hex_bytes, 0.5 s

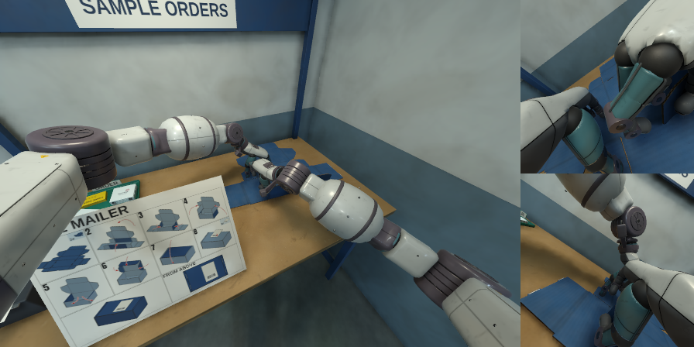R -11 512 558, -20 92 33, -44 -38 81, 27, tips 25 25 133, 25 91 135, 8 54 93. L -8 547 669, 0 100 1, -92 0 -39, 63, tips 21 -2 153, 22 -115 154, 8 -54 93. Base. Head 3 40. Camera 569, 0 64 77, 100 0 0

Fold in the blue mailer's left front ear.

580740887800800800C5E7E97FD803800800800800800800800800800800800800867800800800800800800800800800800800800800800
